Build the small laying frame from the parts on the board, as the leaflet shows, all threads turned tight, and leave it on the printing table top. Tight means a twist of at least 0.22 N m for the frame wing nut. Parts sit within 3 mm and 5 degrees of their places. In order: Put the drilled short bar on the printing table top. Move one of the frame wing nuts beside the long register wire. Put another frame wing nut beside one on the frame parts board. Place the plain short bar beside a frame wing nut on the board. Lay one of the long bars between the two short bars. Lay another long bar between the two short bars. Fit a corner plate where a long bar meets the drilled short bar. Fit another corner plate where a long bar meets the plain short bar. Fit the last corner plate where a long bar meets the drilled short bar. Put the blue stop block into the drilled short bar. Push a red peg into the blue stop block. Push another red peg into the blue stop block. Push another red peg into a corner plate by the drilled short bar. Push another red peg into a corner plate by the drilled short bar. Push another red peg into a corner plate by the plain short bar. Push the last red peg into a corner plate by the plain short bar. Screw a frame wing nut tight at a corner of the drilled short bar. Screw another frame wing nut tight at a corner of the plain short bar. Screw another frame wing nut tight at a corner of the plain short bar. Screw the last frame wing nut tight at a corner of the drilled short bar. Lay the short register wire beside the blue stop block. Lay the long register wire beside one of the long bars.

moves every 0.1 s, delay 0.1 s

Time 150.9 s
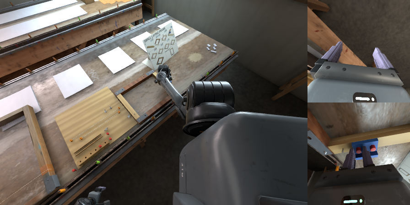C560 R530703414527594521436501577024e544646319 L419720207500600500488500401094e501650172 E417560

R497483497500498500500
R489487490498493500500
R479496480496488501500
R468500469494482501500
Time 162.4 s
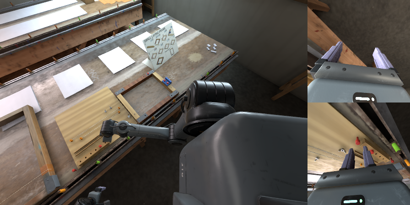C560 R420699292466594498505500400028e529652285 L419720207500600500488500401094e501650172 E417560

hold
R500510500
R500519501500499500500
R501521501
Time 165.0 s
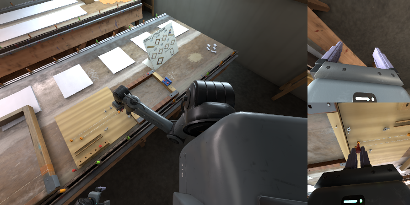C560 R446677341476597510425488435014e532653289 L419720207500600500488500401094e501650172 E417560

R548500545500521498500
R549500542501518499500
R552500539502517499500
R554500536503515498500
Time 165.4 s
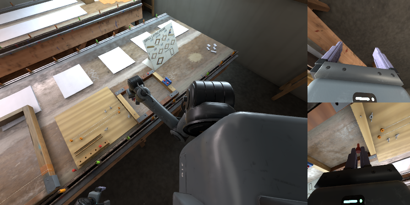C560 R468677361482597516408489461014e537653290 L419720207500600500488500401094e501650172 E417560

R557501533503513498500
R558500530503513498500
R560500525503511498500
R562500521504509497500
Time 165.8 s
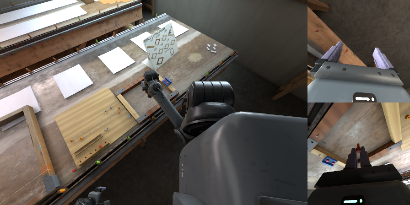C560 R493677375488597523402493481014e542652287 L419720207500600500488500401094e501650172 E417560

R562500517504508497500
R563501514505507497500
R561506510505505497500
R555514507504503497500
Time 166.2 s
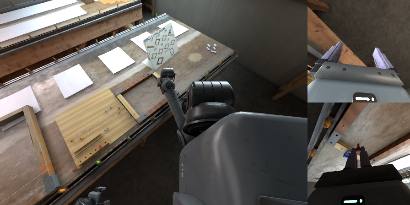C560 R521677382495595531400497492014e541652281 L419720207500600500488500401094e501650172 E417560

R540530504503502498500
R523543503502502498500
R508542500
R502531499
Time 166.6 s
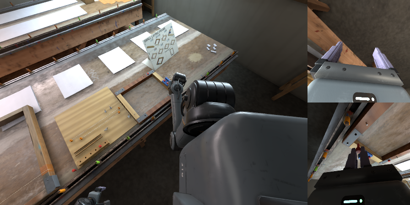C560 R536691384498594534400500495014e529652276 L419720207500600500488500401094e501650172 E417560

R499516499500499500500
R498505500
hold
hold
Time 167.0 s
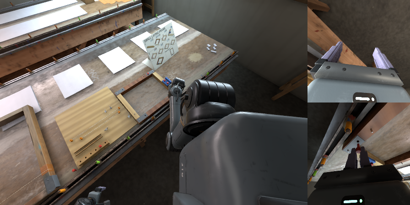C560 R536697384498594534400500494014e526651276 L419720207500600500488500401094e501650172 E417560

R500503500
R500507500
R499512500
R500516500
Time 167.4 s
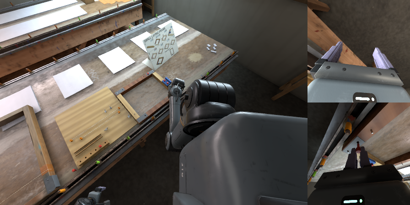C560 R536700384498594534400500494014e525651276 L419720207500600500488500401094e501650172 E417560

R500515499
R499511499500500500510
R500506500
Re495500502
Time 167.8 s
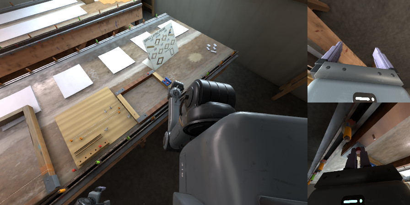C560 R536705384498594534400500494014e523651276 L419720207500600500488500401094e501650172 E417560

hold
R499500500
hold
hold
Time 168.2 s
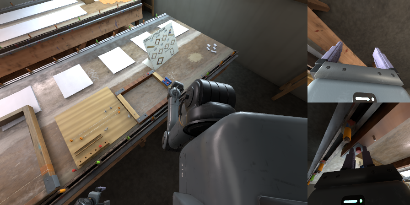C560 R536705384498594534400500494024e522651276 L419719207500600500488500401094e501650172 E417560

hold
R499491500500500500504
R496483500500499500500
R485487499499495499500
R470495498498491499500
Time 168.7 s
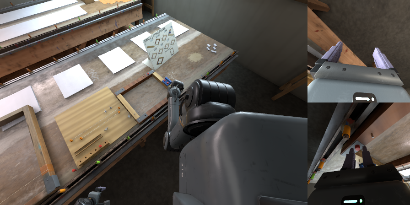C560 R535701384498594534400500493028e526651276 L419719207500600500488500401094e501650172 E417560

R455498497497488499500
R444499495497485498500
R439500491497482498500
R438500488497482499500
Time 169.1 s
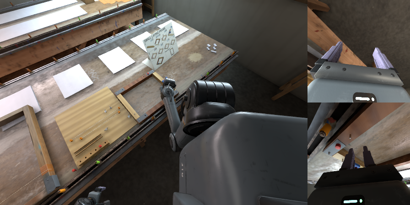C560 R510700381494596528405503469028e535652279 L419720207500600500488500401094e501650172 E417560

R437500486497482500500
R438499484497481500500
R438499480497481500500
R440499476498482500500
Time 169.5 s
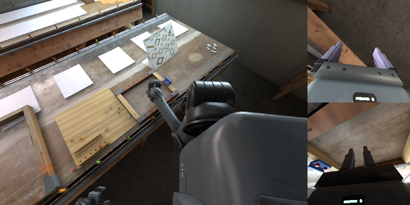C560 R486700375488597522415502447028e535653285 L419719207500600500488500401094e501650172 E417560

R442499472498482500500
R444499470498482501500
R446499466499483501500
R448499463499484501500
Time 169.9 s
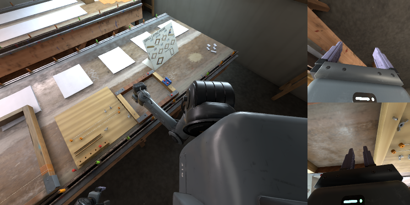C560 R461700362483597516433501426028e531653288 L419719207500600500488500401094e501650172 E417560

R452499460499483502500
R454499456499483502500
R457500452499484502500
R459499451500484502500
